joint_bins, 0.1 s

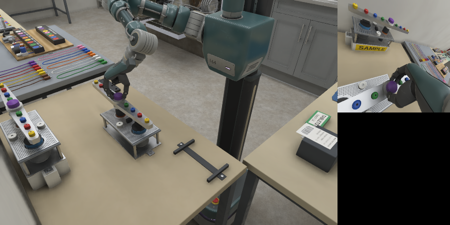R joints 117 41 -112 123 75 -97 126, 478 -143 962, 0 1 -100, 68 -74 -1, 27, tips 15 26 124, 23 68 125, 6 68 125, -10 43 56, -22 42 51. Torso joints 616. Base. Camera 834 558 1458, -52 -61 -60, -76 65 -1

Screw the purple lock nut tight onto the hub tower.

134 116 118 111 155 125 158 32 128 128 128 128 128 128 128 128 128 128 128 128 128 128 128 127 128 128 128
